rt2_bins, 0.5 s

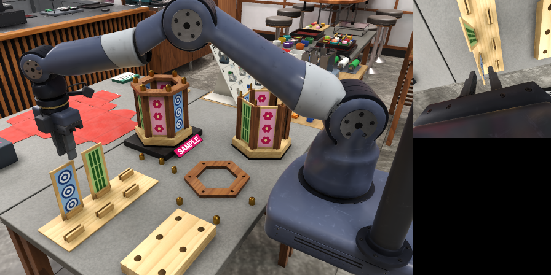R 646 274 198, 0 -1 -100, -100 -4 0, 28. Base. Camera -20 666 628, 47 -73 -49, -84 -54 -1

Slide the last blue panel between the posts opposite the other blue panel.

0 134 141 118 127 129 121 189 128 128 128
